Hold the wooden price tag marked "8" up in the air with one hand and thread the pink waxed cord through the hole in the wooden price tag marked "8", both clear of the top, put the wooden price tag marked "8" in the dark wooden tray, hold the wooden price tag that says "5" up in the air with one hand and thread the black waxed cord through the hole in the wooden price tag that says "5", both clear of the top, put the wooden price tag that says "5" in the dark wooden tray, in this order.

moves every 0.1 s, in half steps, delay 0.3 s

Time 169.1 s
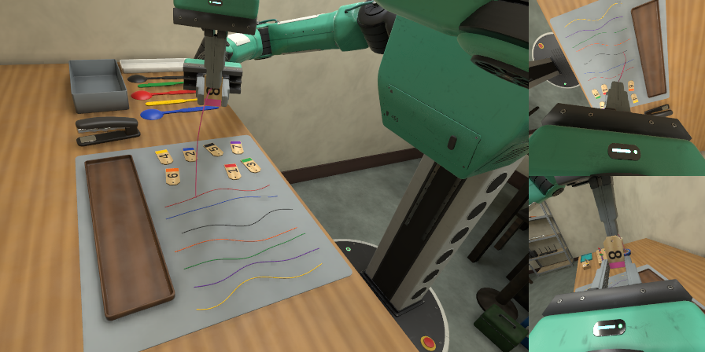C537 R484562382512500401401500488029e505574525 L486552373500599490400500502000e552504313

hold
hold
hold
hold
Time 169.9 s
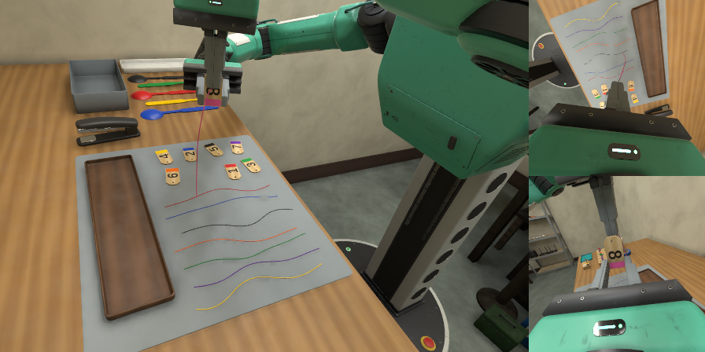C537 R484562382512500401401500488029e505574525 L486552373500599490400500502000e552504313

hold
hold
hold
L503498503
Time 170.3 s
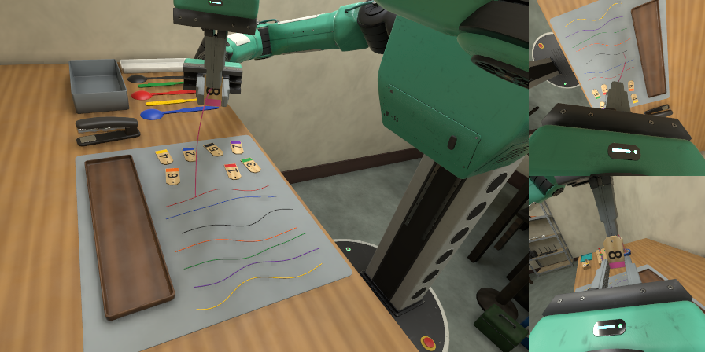C537 R484562382512500401401500488029e505574525 L486552373500599490400500502000e552504313

L503498506
L504498510e498496510
L503498516504496502500
L503498521513488502500
L503500521520484501500
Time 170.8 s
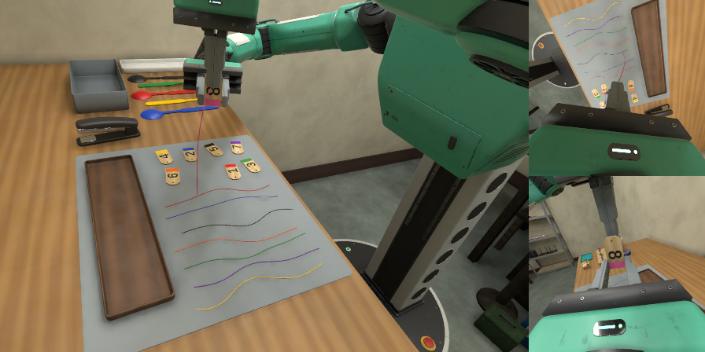C537 R484562382512500401401500488029e505574525 L486552374500599490400500502000e552503314

L502502517520484501500
L502500511514486501500
L503498506508492500500
hold
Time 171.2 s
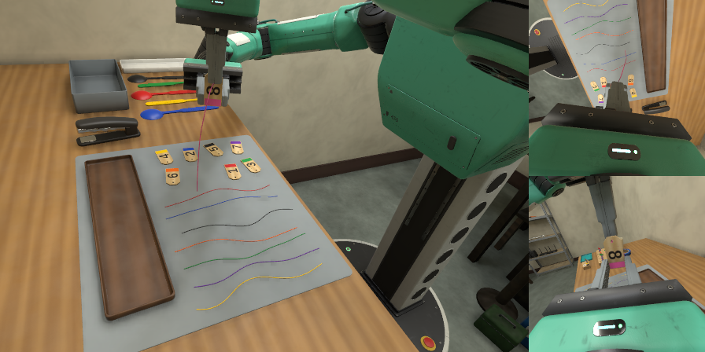C537 R485562382512500401401500488029e505574525 L486552378499600498400499494000e551505313

hold
hold
hold
hold
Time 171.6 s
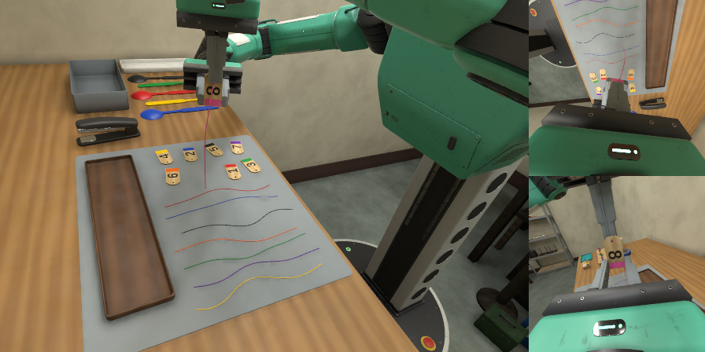C537 R484562382512500401401500488029e505574525 L486552380499600505401500488000e552507311

hold
hold
hold
hold
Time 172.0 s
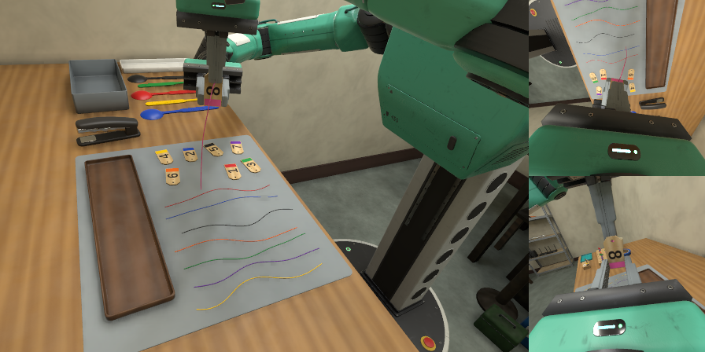C537 R484562382512500401401500488029e505574525 L486552380499600505401500488000e552507311

hold
hold
hold
hold
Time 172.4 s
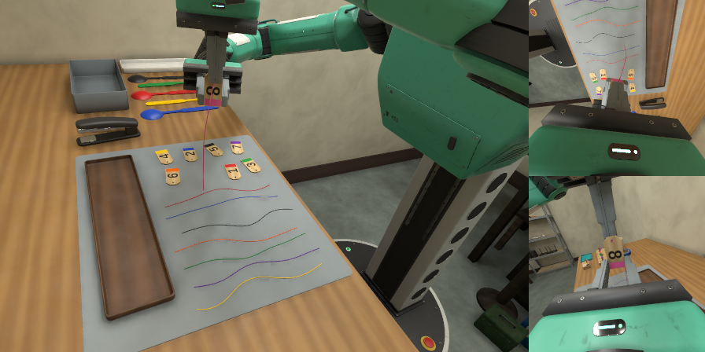C537 R484562382512500401401500488029e505574525 L486552380499600505401500488000e552507311

hold
hold
hold
hold
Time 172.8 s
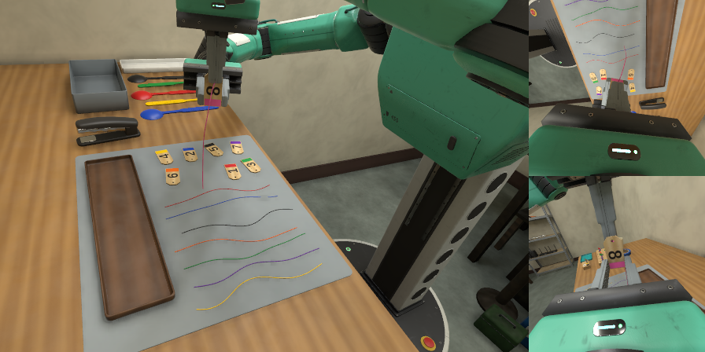C537 R484562382512500401401500488029e505574525 L486552380499600505401500488000e552507311

hold
hold
hold
hold
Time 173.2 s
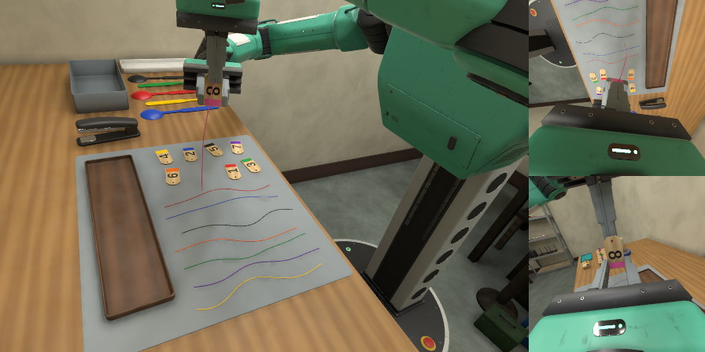C537 R484562382512500401401500488029e505574525 L486552380499600505401500488000e552507311

hold
L501498499500500500540
L501498499500500500540
L504498499500500500539
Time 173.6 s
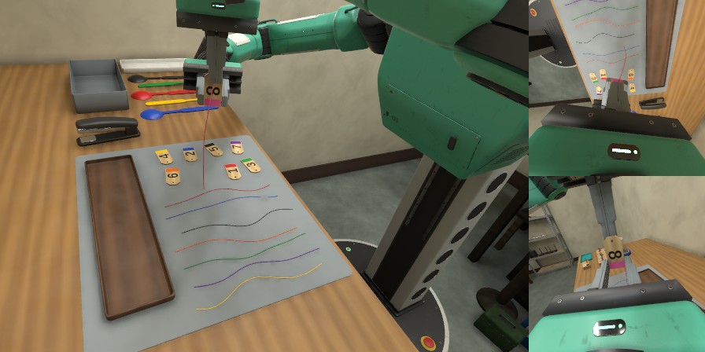C537 R484562382512500401401500488029e505574525 L486552380499600505401500488000e552507311

hold
hold
hold
L501498501
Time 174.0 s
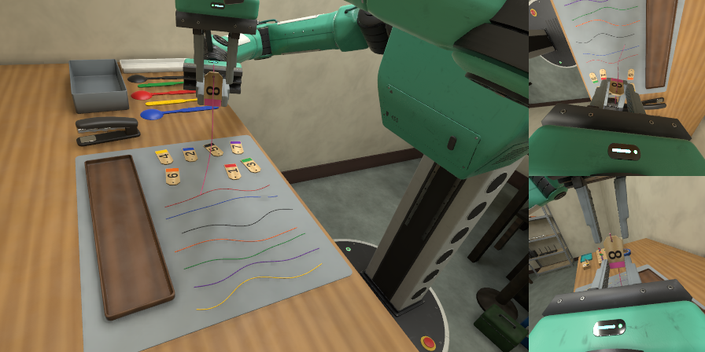C537 R484562382512500401401500488029e505574525 L486552380499600505401500488043e552507311

L500498508499500501500
L499500517
L500500524
L499498525497500500500
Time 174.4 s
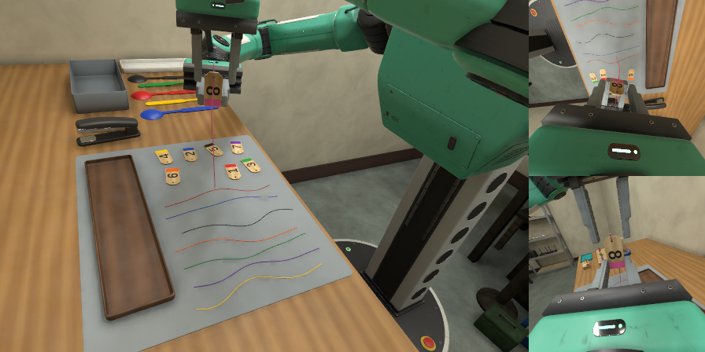C537 R484562382512500401401500488029e505574525 L486552380499600505401500488042e551506312

L499498520
L499498511
L501498504
hold
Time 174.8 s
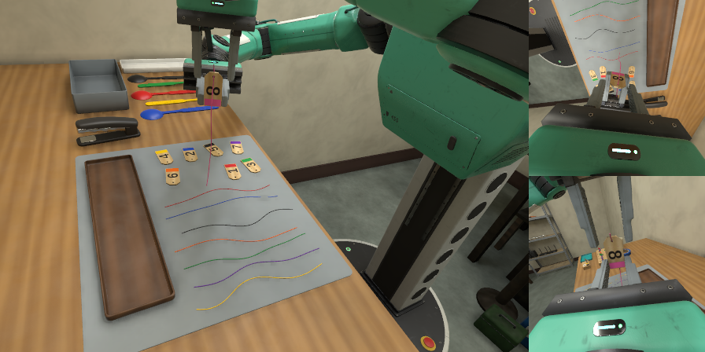C537 R484562382512500401401500488029e505574525 L485553385499600503401500488042e549506316

hold
L504498499500500500460
L504498499500500500460
L504498499500500500463
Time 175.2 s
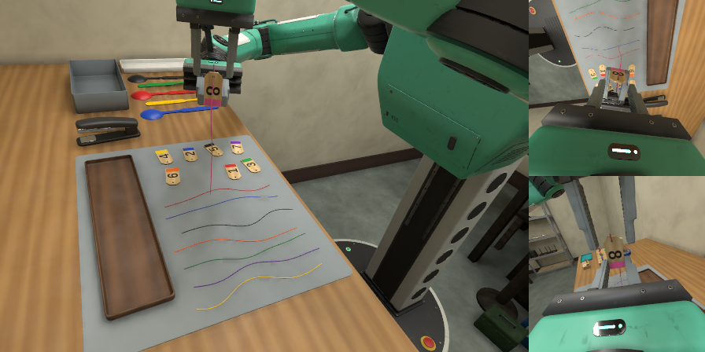C537 R484562382512500401401500488029e505574525 L484553386499600503401500488042e549506318

hold
L501498499
hold
R500496500 L507500502500502500500
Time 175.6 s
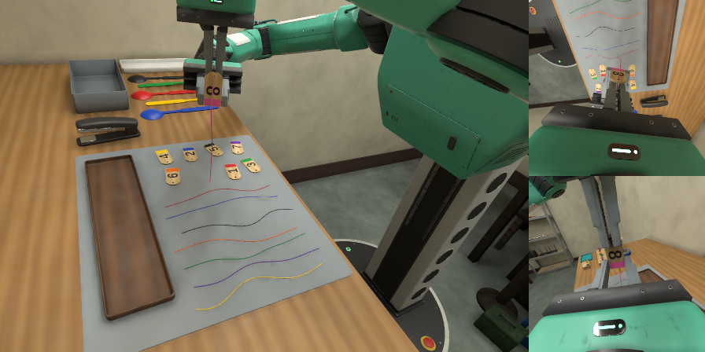C537 R484562382512500401401500488029e505574525 L484553386499600503401500488000e549506318

R496496498 L514500506500506500500
R489498497 L521500511499512501500
R483498496 L526502517499516501500e500496503
R479498498 L530502521500518500500e498496504
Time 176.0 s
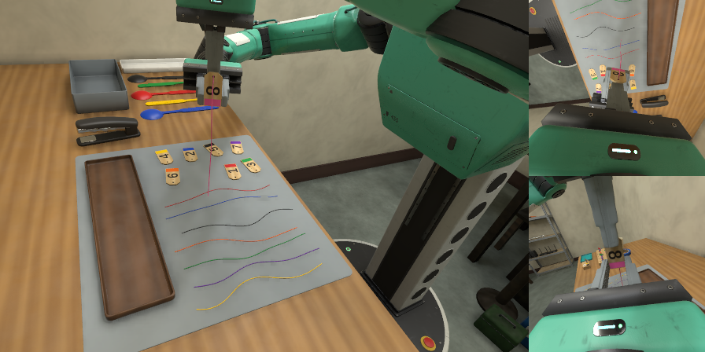C537 R484562382512500401401500488029e505574525 L484553386500600503401500488000e549506318

R480498496 L533502521499520499500
R480498496 L533504521497520500500
R480498496 L532504520499520501500
R479498498 L533502521499520501500
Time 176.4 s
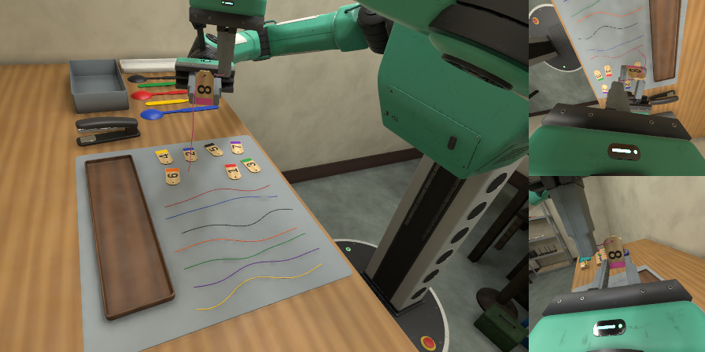C537 R480562382512500401401500488029e504575524 L489553390499600502400499499000e549505318

R480498496 L533502521499520499500
R483498496 L529502520499518499500
R487496498 L523502514500514500500
R493496498 L515502508500508500500
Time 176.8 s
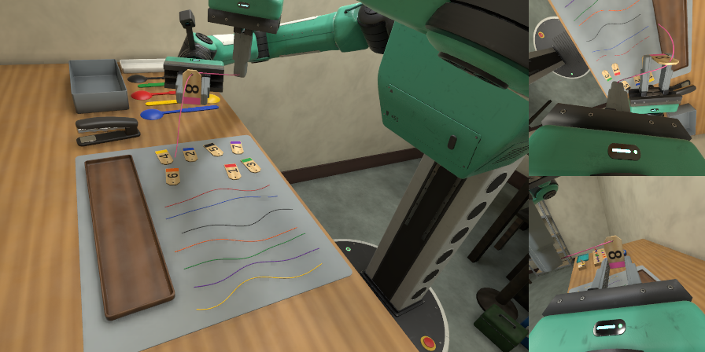C537 R475562381512500401401500488029e503576521 L496555395499600500401499515000e549505318

R499498499
L504498499500500500516
hold
hold
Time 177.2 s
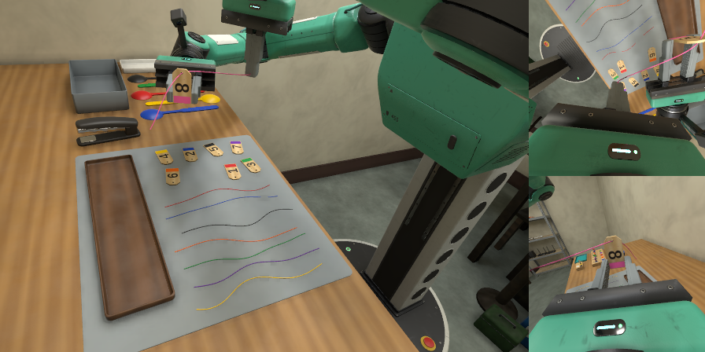C537 R472562381512500401401500488029e502577520 L500556399500600500403500526000e548506319

L503498500
hold
hold
hold
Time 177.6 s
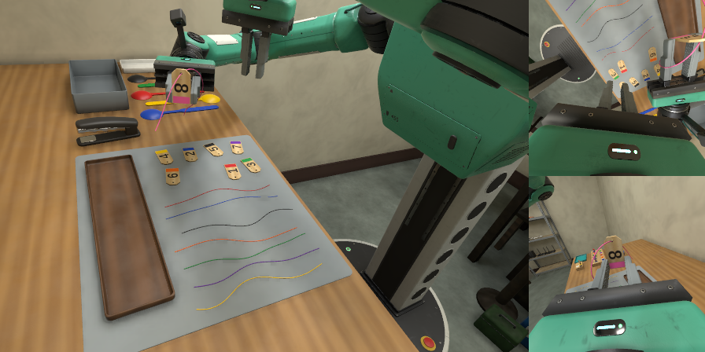C537 R472562381512500401401500488029e502577520 L500555398500600500403500526016e548506319

hold
hold
hold
hold
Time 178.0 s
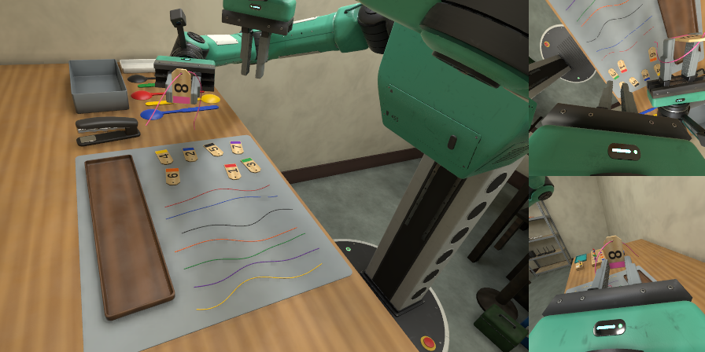C537 R472562381512500401401500488029e502577520 L500555399500600500403500526016e548506319

hold
hold
hold
hold
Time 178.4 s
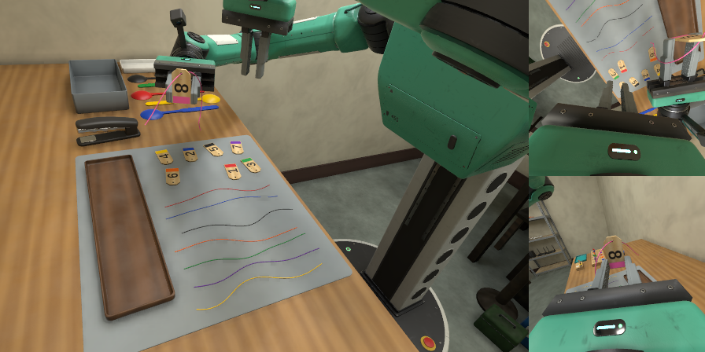C537 R472562381512500401401500488029e502577520 L500555399500600500403500526016e548506319

hold
hold
hold
hold
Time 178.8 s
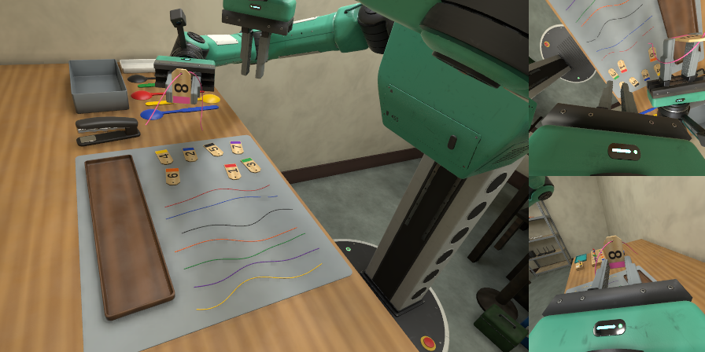C537 R472562381512500401401500488029e502577520 L500555399500600500403500526016e548506319

hold
hold
R497502494506498503500 L506506497500504500496
R489506491514496506500 L509514495500508500500
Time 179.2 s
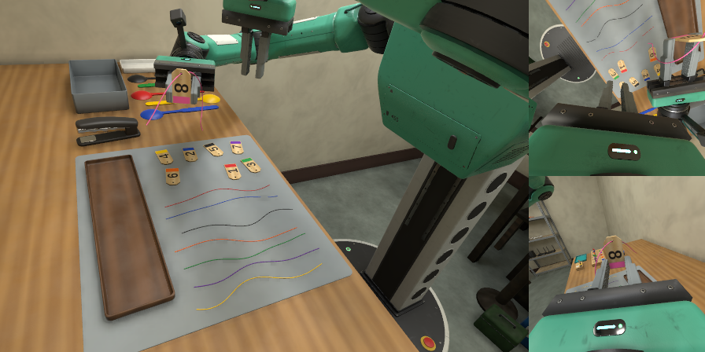C537 R472562381512500401401500488029e502577520 L500555399500600500403500526016e548506319

R481510488524494508500 L512522489500514500500
R475514485531492510500 L513528488500518500500
R472514484533490513500 L513532488501518501500
R471514486533490513500 L515532487500518500500e502516485
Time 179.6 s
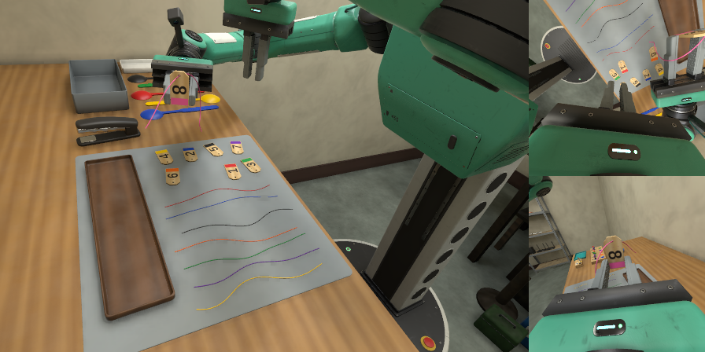C537 R470564379514508401401497485029e499572517 L501558398500600500405500530012e548508317

R472514484533490513500 L515532487500518500500
R472514487533490513500 L515530489500518500500
R472514487533490513500e467460449 L515530487500518500500
R472514487532492514500e470460449 L515532487500518500500
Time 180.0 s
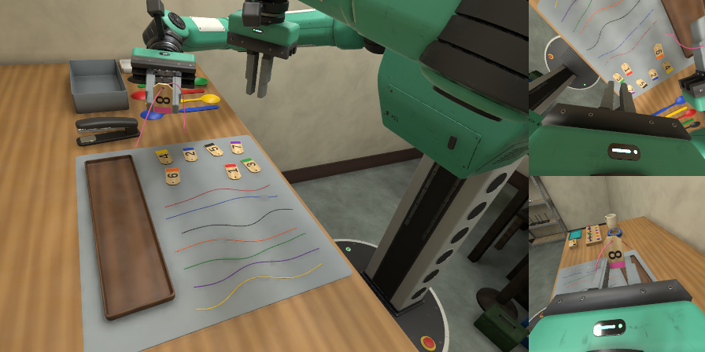C537 R463567376520533408403493476029e491563509 L504565395500600500410500543012e549512314

R472514487532492514500e473464446 L513532488500518500500
R472514487532490512500e473466438 L515532489500518500500
R471512489532490512500 L515532489501518501500
R471512489533490513500 L515532487500518503500
